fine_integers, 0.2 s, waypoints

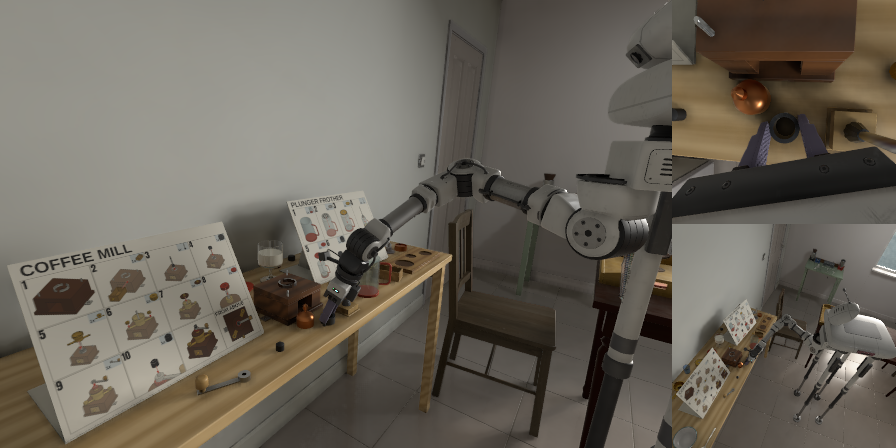R 815 62 25, 39 3 -92, 5 -100 -1, 39. Base. Camera 446 849 490, 40 -88 -24, -91 -42 3
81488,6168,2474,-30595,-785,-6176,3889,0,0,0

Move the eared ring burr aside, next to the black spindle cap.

81489,6168,2875,-30599,-791,-6172,0,0,0,0
